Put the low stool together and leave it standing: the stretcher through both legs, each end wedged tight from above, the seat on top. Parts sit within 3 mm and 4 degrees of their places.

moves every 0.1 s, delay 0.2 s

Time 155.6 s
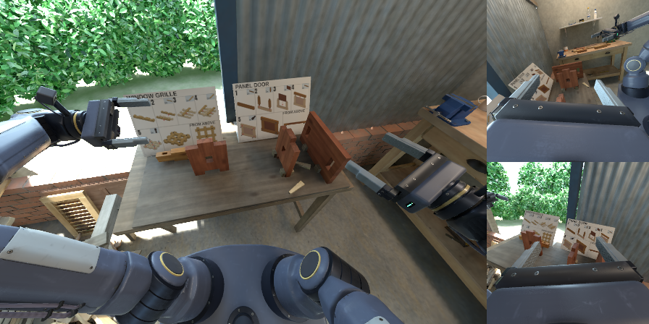C551 R570565308448507585583481552110e546541206 L439565335598507520518529406110e415537256

hold
R500497499 L500497500
R500490499e500491500 L500490500e500491500
R501482500e500482500 L501481499e500482500
R501475500e500477500 L501475499e501477499
R501474499e499479499 L501474499e501478499
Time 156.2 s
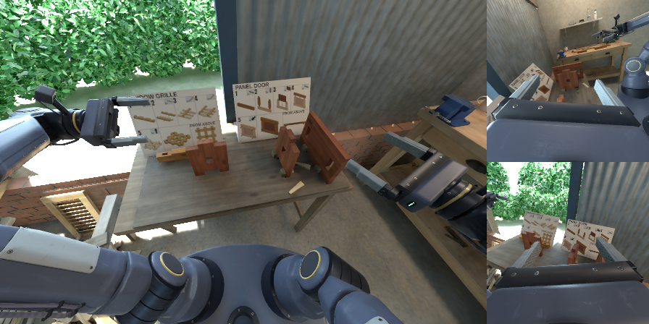C551 R570564308448507585583481552110e546541206 L440564335598507520518529406110e415537256

R500475499e499479499 L500475500e501478499
R500479499e500479500 L500478499e500479500
R500482500e501478501 L500481500e499479501
R501488500e502480501 L501488499e499482501
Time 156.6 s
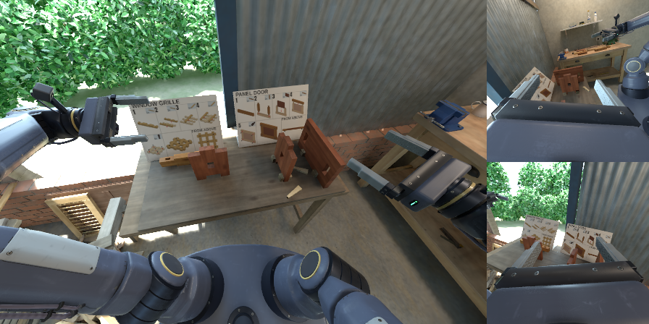C551 R570563308448507585583481552110e546543205 L439563335598507520518529406110e415538255

hold
hold
hold
hold
